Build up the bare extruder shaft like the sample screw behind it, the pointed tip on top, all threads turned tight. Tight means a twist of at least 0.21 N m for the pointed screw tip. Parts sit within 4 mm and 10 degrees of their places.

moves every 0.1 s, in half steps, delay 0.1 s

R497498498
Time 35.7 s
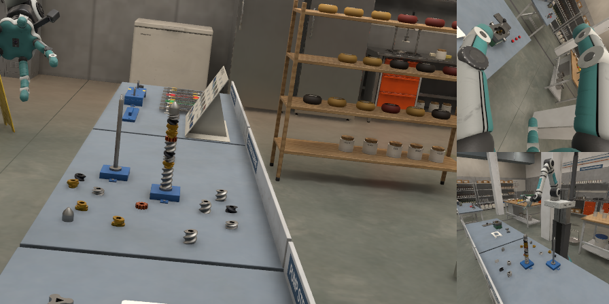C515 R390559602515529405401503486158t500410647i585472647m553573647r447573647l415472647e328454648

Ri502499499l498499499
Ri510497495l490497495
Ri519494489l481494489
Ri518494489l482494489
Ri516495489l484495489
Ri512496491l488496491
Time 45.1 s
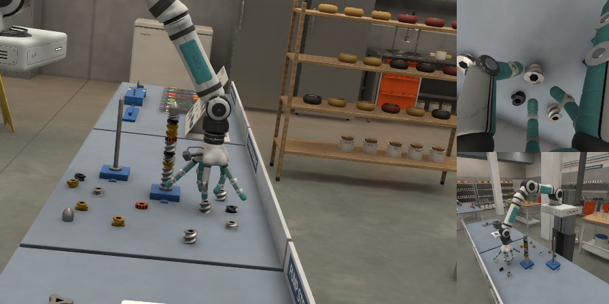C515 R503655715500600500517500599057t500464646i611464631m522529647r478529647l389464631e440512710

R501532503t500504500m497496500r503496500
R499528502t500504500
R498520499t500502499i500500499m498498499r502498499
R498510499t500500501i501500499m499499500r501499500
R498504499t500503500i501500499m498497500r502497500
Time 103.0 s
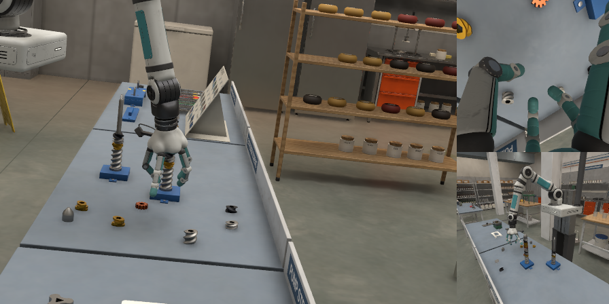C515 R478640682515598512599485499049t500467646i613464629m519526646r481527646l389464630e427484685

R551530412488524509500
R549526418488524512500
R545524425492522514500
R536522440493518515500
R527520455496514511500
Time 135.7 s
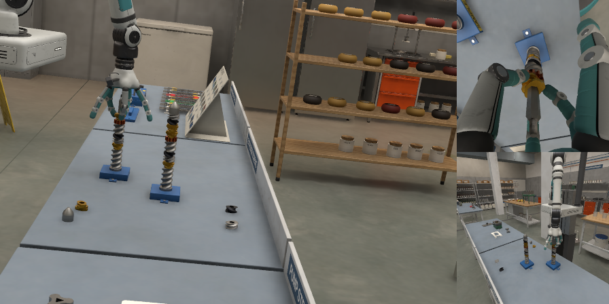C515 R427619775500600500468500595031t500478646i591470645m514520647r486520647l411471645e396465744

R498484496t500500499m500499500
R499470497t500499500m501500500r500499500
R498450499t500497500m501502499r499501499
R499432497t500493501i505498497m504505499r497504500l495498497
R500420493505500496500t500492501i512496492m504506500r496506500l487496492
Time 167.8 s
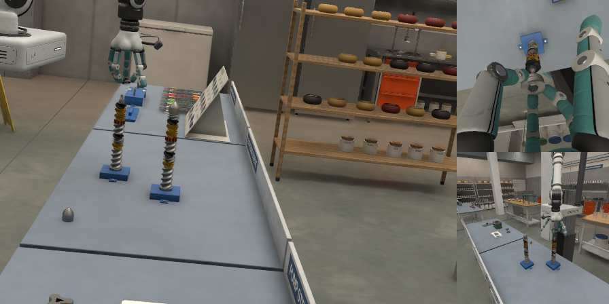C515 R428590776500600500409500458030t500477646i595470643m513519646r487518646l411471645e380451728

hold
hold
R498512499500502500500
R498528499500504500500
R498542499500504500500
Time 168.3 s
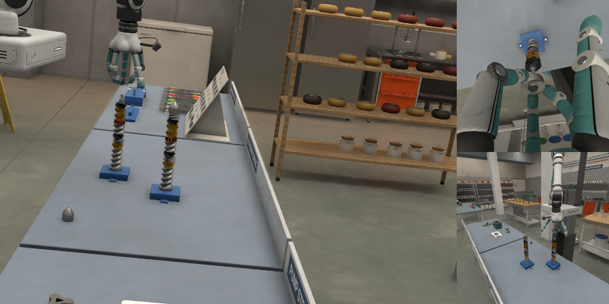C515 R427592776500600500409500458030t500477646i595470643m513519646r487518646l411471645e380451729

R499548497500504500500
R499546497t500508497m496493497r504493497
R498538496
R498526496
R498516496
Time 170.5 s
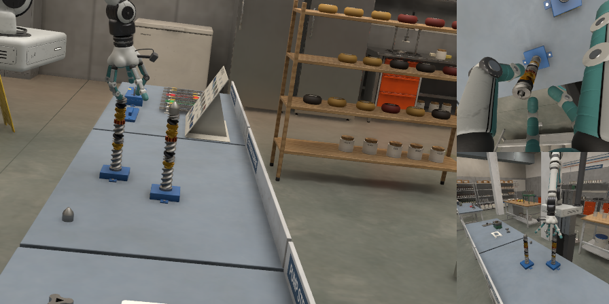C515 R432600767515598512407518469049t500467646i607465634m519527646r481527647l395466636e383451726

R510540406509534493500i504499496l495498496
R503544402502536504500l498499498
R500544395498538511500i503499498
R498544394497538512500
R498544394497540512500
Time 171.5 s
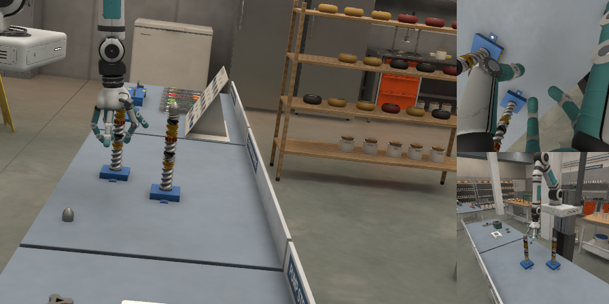C515 R433625713512599502409511539050t500467646i613463629m519527647r481527647l388463629e408461711

R460544404499528509500
R454544405499526509500
R452542406499524506500
R452542408499522506500
R455544412499522506500
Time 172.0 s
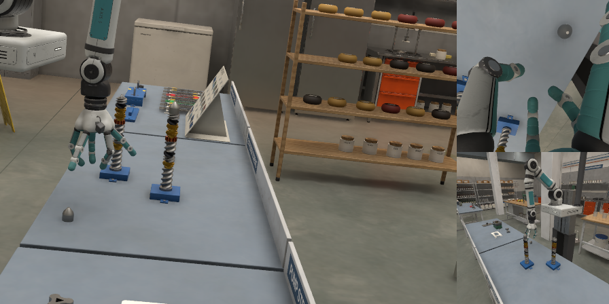C515 R423636690505600499419505559050t500467646i613463629m519527647r481527647l388463629e418471690

R458544419500520504500
R465544434501516505500
R476540451500512504500
R484532472499508502500
R491522488
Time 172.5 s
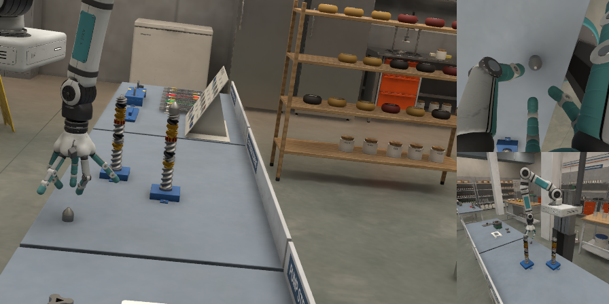C515 R413649669500600500431500572050t500467646i613463629m519527647r481527647l388463629e419484667

R497512498
hold
hold
R498498499
R498500499t500501500m499499500r501499500
R498514499t500502499i499500501m499498499r502497499
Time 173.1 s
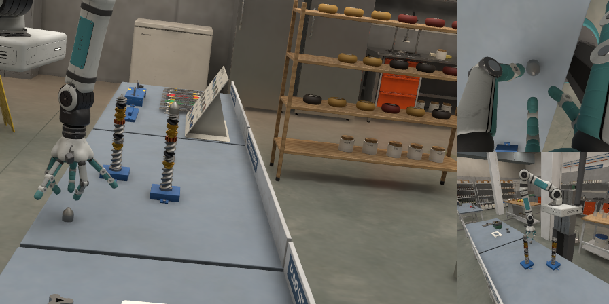C515 R413651669500600500431500573050t500467646i613463629m519527647r481527647l388463629e420487664

R497532501t500506498i497501503m496495498r504494498l503501503
R497550501t500501500i500501500m500499500r501499500l499500500
R500560500t500503499i499500501m498497499r502497499l502501502
R498554499t500498501i502499498m501501501r499501501l499500499
R497540501t500501500i502499498m499499500r501498500
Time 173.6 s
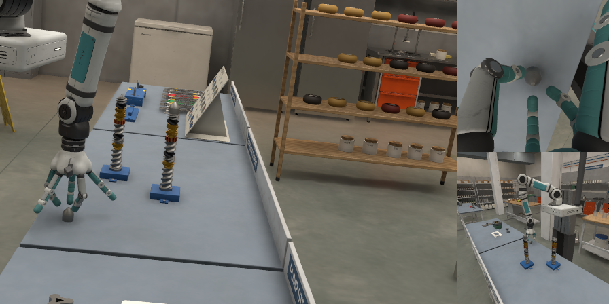C515 R413661669500600500431500573042t500471645i611464631m517524646r483523646l388464630e425498661

R497520501t500511495i499500500m494492496r507491495l499500499
Rt500501501i501500499m499499501r501499500l497499497
Rt500501502m499498501r501499501
Rt500501503r497504502
Rt500503501m498498501r498503501
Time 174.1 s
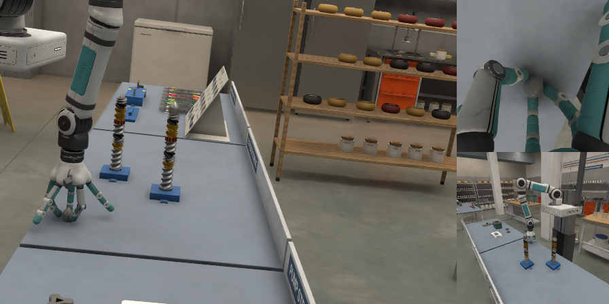C515 R413667669500600500431500573035t500474646i612464630m515521646r486520645l391465632e427504660

Rt500504501m498497501
Rt500503500m497497500
Rt500508497i499500501m496495497r504494498l498499498
Rt500519489i495501504m490486491r511485492l501500500
Rt500520488i494502505m489485490r512484491l504501503
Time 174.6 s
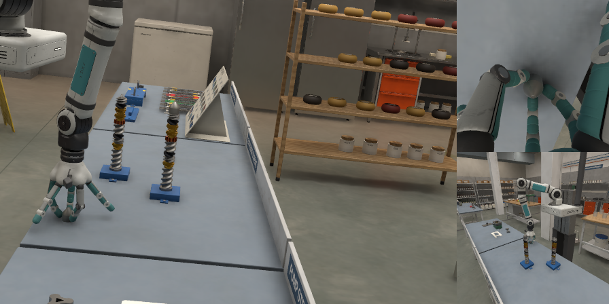C515 R413667669500600500431500573030t500480646i613463629m513518646r484521646l390464632e427504660

R499490502t500514492i494502505m492487492r507490495l506502505
R500476504t500512494i494502505m493488494r506492496l505502504
R502462515500498500500i494502505
R507448527500494500500t500512494i494502504m494488494l501500501
R512438547500488500500t500513492i494502504m493488493r506492495
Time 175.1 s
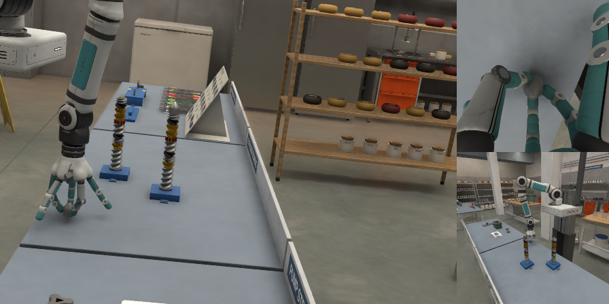C515 R413664669500600500431500573025t500482645i605466636m512517646r487518645l399467639e426499663

R516434563500486500500t500514491i494502504m492487492r507491494
R520434575500484500500t500515491i493502504l501500500
R523434582502482501500i493502504
R524434584502478501500i495502503m492486491r507490494l502501501
R522436583500476500500t500515491i496502502l504502503
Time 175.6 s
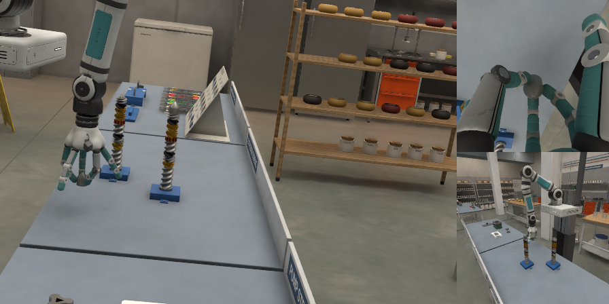C515 R418645688500600499422500562024t500482645i594469643m512517646r488518645l401468640e425481686

R525436583500474500500l505502503
R526434581503472499500t500516491i498501501l504501502
R529432580503468499500i498500501m491486491r507489493l501500500
R530432579502464501500l502500501
R530430579499464502500i499500500l503501501
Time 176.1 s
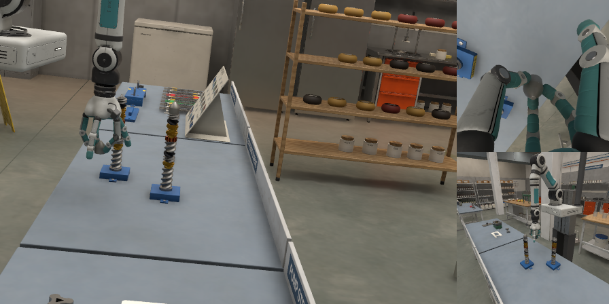C515 R425628711500600500408500540024t500482645i590471645m512517646r488517645l406469643e412464709

R529432580500464500500
R529434580500464500500
R527434579502466501500m492486491l502501501
R522436581502464501500
R515440584503464499500
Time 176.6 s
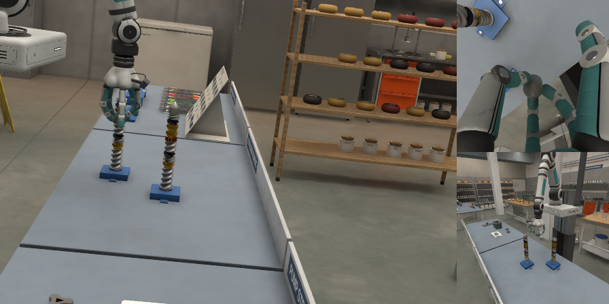C515 R433610733500600499400500507024t500481645i589471645m512517646r488517644l409470644e394454719

R503448588503462499500
R490454590502462501500
R479458593500462500500
R474462594500462500500
R475466585502466501500
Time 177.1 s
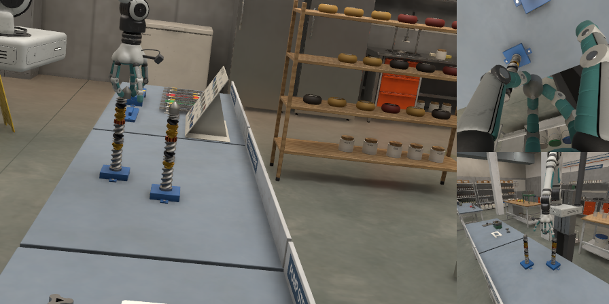C515 R433596758500600499404500472024t500481645i589471645m512516646r488517644l411471645e384451724

R478472568502472501500
R483480548502480501500
R489486531502486501500
R495492513
R499496502
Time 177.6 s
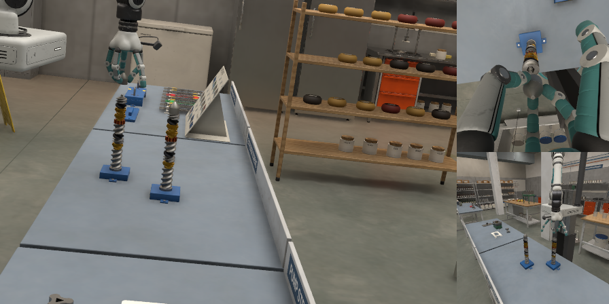C515 R427590775500600499414500449024t500481645i589471645m512516646r488517644l411471645e380451728

Rt501516491m493485491r508490494
hold
R499500497t501519488i501500500m491483489r510487492
R499508497t501527481m486478483r513482486
R499520497t501528480m485477482r513481486
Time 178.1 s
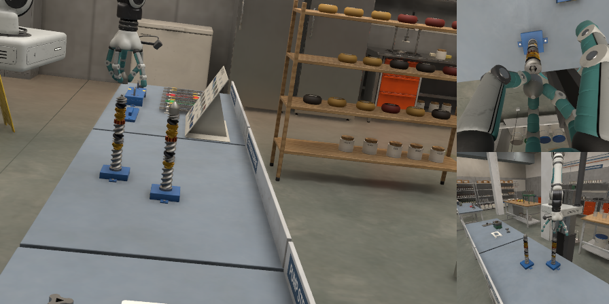C515 R427590776500600499414499449024t500481646i589471645m513516646r489517644l411471645e380451728

R499532497t501528480m484477482r513480486
R500540496t501528480i499500500r512480486
R500534496
R499524497t501528480
R497514498t501528480
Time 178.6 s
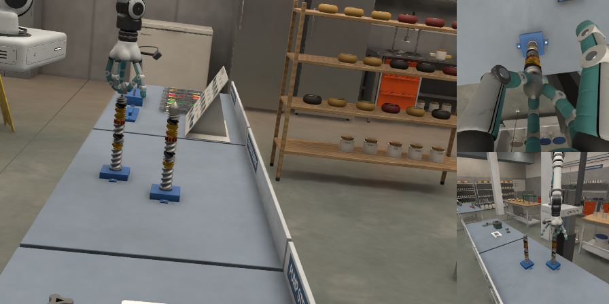C515 R428598776500600499414499449023t500482645i589471645m513515645r489517644l411471645e385454733

R497508498501504498500t501528480
R500504496501526498500t501528480
R500502496500554500500t501528481
R500502496500580500500t502528481
R500502496500598500500t502528481
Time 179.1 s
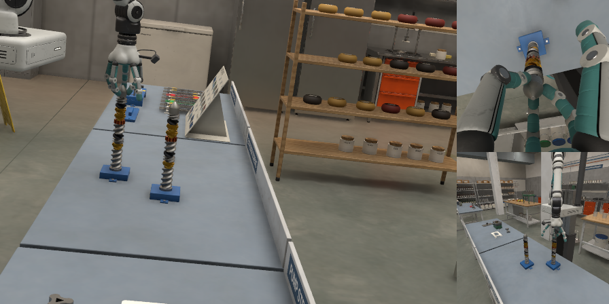C515 R427601776500600500406500467023t500482645i589471645m513516645r489517644l411471645e386455734

R499502495500604500500t502527481
R499502495500604500500t502527481r512479486
R499502495500606500500t502527481
R499502495500606500500t502527481m484476482
R498502496500604500500t502527481
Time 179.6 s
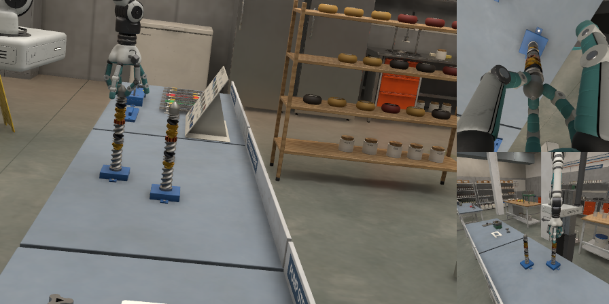C515 R427601776500600500418500557023t500482645i589471645m513516645r489517644l411471645e386455734

R498502496500604500500t502527481
R498502496500606500500t502528481
R498502496500606500500t502527481
R498502496500604500500t502527481r511479486
R498502496500604500500t502527481
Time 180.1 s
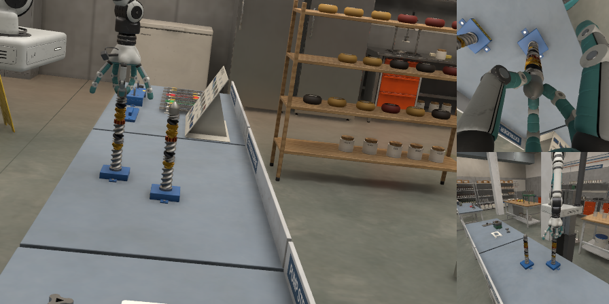C515 R427601776500600500502500600023t500482645i589471645m513516645r489517644l411471645e386455734

R498502496500606500500t502527481
R498502499500606500500t502527481
R498502499500604500500t502527481
R498502499500604500500t502528481
R498502499500606500500t502528481
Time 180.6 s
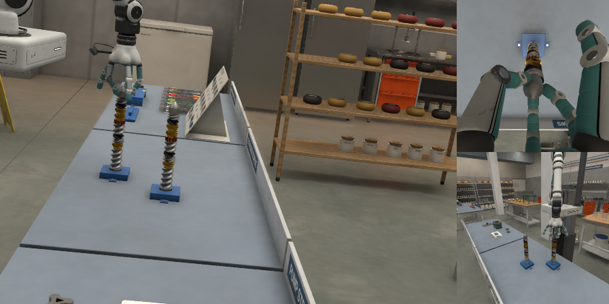C515 R427601776500600500583500555023t500482645i589471645m513516645r489517644l411471645e386455734

R499502497500606500500t502528481
R499502497500604500500t502528481
R499502497500604500500t502528481
R501502498500606500500t502528481
R501502498500606500500t502528481
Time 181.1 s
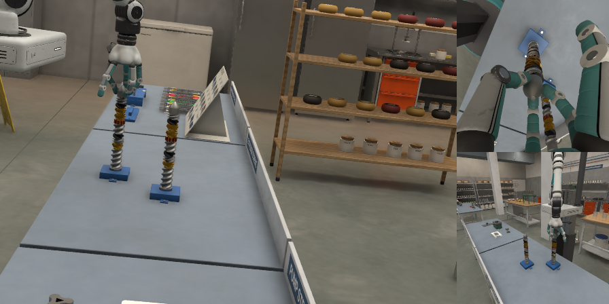C515 R427601776500600500592500462023t500482645i589471645m512516645r489517644l411471645e386455734

R499502497498606499500t502528481
R499502497498604499500t502528481
R499504497501604498500t502528480m484476481
R499502497501606498500t502528480
R499502497500606500500t502528481
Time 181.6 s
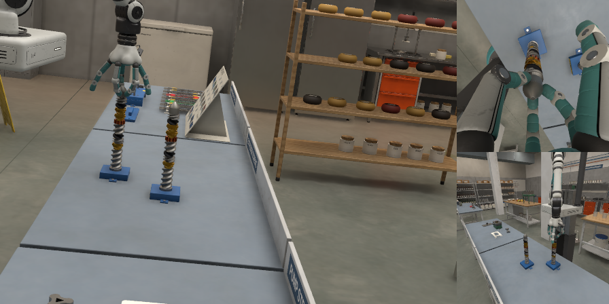C515 R427601776500600500530500404023t500482645i589471645m512516645r488517644l411471645e386455734

R501504498500594500500t502528481r511480486
R500502496500578500500t502528481
R499502497500550500500t502528481
Rt502528480
Rt502528480
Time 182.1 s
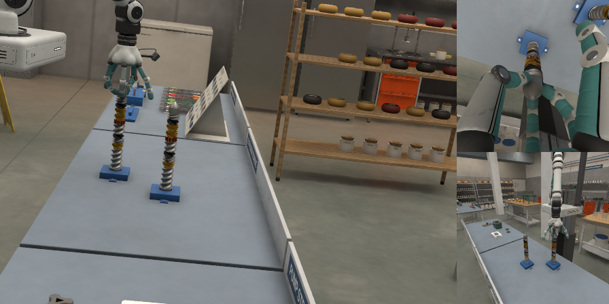C515 R427601776500600500447500415023t500482645i589471645m511516645r488516644l411471645e386455734

Rt502528480
Rt502525483m486478484r511482488
R499502497500498500500t501512494m493489494r505491496
R498502496500494500500t500499500m500499500r500499500
R498502496500490500500m501500500r500501500
R499502497500488500500m501500500r500501500
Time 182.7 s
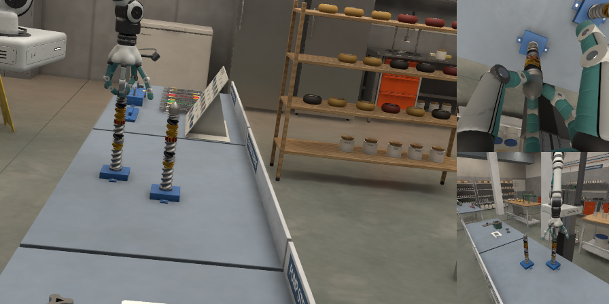C515 R427601776500600500448500415026t500480646i589471645m512517646r487517645l411471645e386455734

R499502497500472500500t500500499m501501499
R498500496500450500500t500499499m501501499r499501499
R497498498500428500500t500498499m502502499r499502499
R497498498500408500500m501502500r498502499
R498498499500400500500r499501500
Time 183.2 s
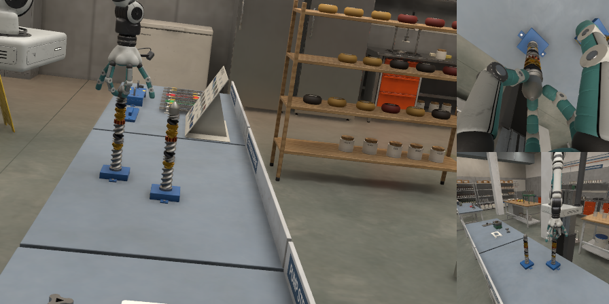C515 R427602776500600500491500400030t500477645i589471645m514519645r486519644l411471645e386455734

R499498497500398500500r500499500
R499498497500398500500r501498500
R499498497500398500500r502498500
R498498499500396500500
R498498499500396500500t500501500
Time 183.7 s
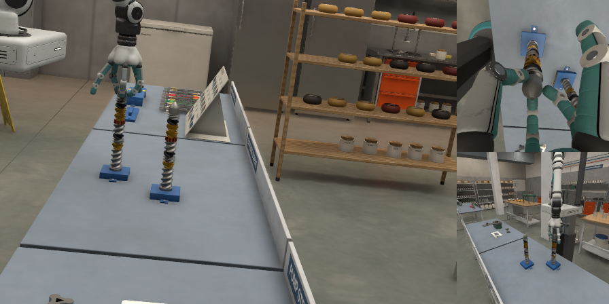C515 R427601776500600500570500429031t500477645i589471645m514519645r486518644l411471645e386455734

R498498499500398500500
R499498497500398500500t500499501i507498497m501501501r499501501l493498497
R498498496500398500500t500498501
R498498496500398500500l495498497
R498498499500396500500i507498496r499501500l494498496
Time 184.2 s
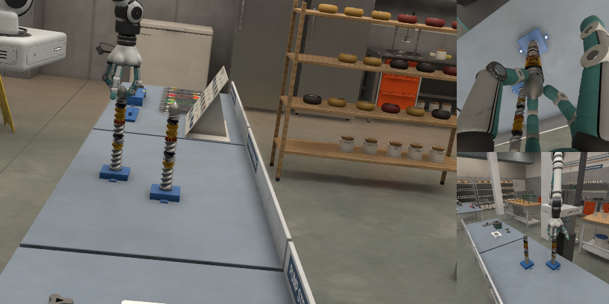C515 R427601775500600500596500527032t500476646i595469643m514520646r486518645l405469643e386455734

R498498499500396500500t500498500i511496492m501501500r499502501l490497493
R498500499499398502500i511496492r499503501l487496491
R499500497499398502500t500498501i511496491m501501501l489496491
R499498497500398500500i508498494r499502501l492497493
R497498498500398500500i505499495
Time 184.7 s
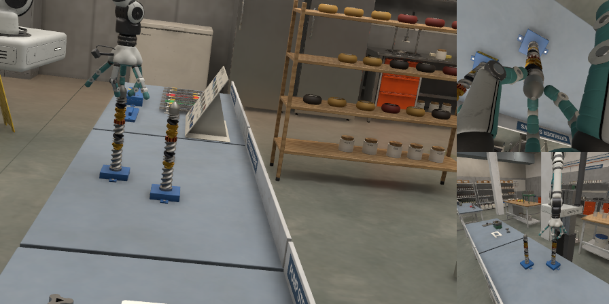C515 R428601776500600499532501595037t500473646i608464633m515521646r485521646l391465633e386455734

R497498498500398500500
R498498499500398500500
R499498497500398500500i504499496l499500499
R499498497500396500500i504499496
R499498497502396501500
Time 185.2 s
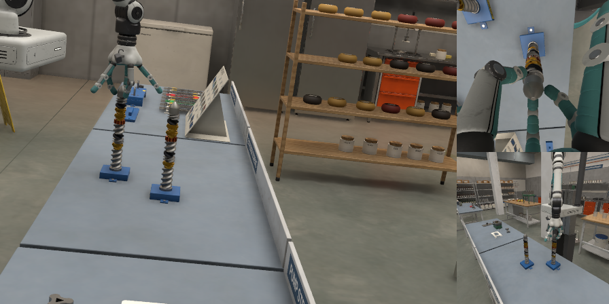C515 R427601776500600499441501580038t500473647i609465632m516522647r485522646l388464629e386455734

R498498499502398501500i504498496
R498500499500398500500i504498496
R497500498500398500500t500504500i503499497m498497500r502497500
R497498498500398500500t500506500m497495500r502496500
R499498497500404500500t500506500m497495500r503496500
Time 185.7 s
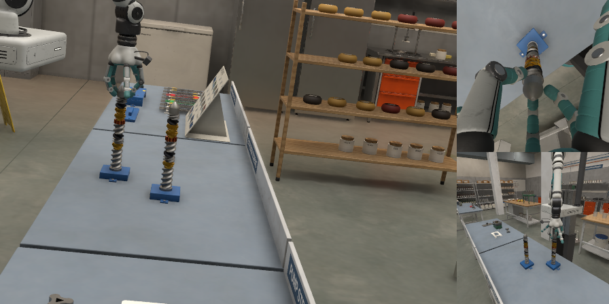C515 R427602776500600500400500506036t500474647i611464631m515521647r485521646l387464629e386455734

R499498497500418500500t500506500m496495500r503496500
R499498497500444500500t500506500m496495500r503496500
R498498499500478500500t500505497m497495497r503496498
R498498499500514500500t500517489i501500499m491486490r509487491l504501503
R498500499501544498500t500528480i498501502m485477482r515479484l506502505
